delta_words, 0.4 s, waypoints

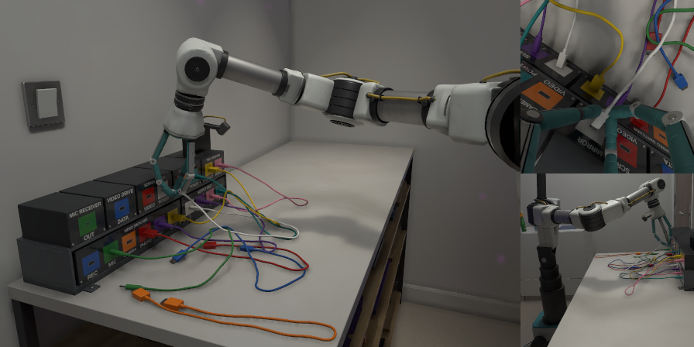R -201 272 902, -26 94 20, -36 10 -93, 6, tips 0 -14 199, 8 3 198, 0 6 197. Base. Camera 393, 0 25 97, 100 1 0

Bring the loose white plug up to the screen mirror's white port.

R left 10 up 1 away 3 cw 1 tipright 1 open 23t500525490i471484485m524480485 B500500500
